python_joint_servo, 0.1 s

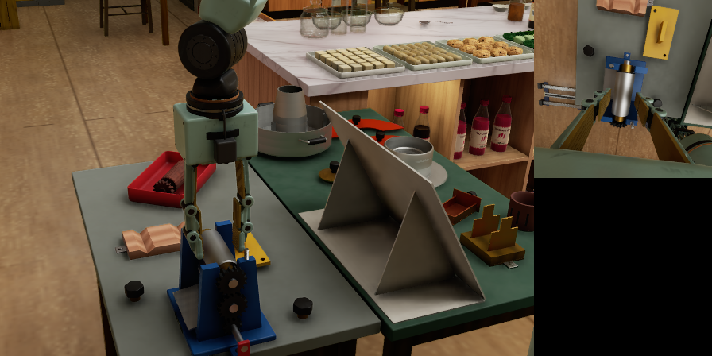R joints 38 34 120 0 27 -128, 544 -397 167, 0 0 -100, -100 -1 0, 60. Torso joints 160. Base. Camera 811 558 756, -31 -85 -43, -94 34 1
arm.servo_j([0.657, 0.587, 2.087, -0.002, 0.466, -2.234])
arm.gripper.move(0.060)
torso.move(0.160)
base.move(0.000, 0.000, 0.000)

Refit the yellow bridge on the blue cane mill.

arm.servo_j([0.673, 0.538, 2.063, -0.001, 0.540, -2.251])
arm.gripper.move(0.034)
